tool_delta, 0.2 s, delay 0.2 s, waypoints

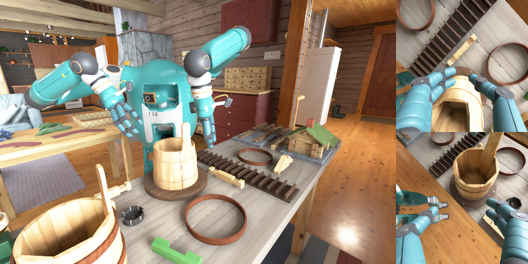R -214 172 594, 52 85 8, 6 6 -100, 90, tips 0 -54 146, 12 52 147, -12 53 147. L 36 207 540, 16 98 10, -6 12 -99, 23, tips 0 21 146, 12 -19 147, -12 -20 147. Base. Camera 364, 0 31 95, 100 1 0

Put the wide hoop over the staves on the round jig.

R500499500500500500499t500500500i500500500m500500500 L503548530493495529501t500500500i500500500m500501500 B500500500
